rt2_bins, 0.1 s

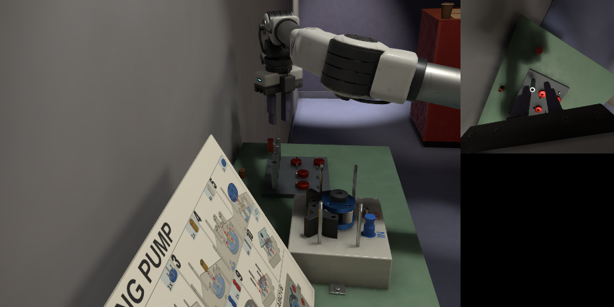R 743 -362 968, 1 -1 -100, -75 -67 1, 28. Base. Camera 645 715 1348, 19 -90 -40, -98 -18 -5

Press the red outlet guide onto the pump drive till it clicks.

0 133 117 118 130 129 128 191 128 128 128
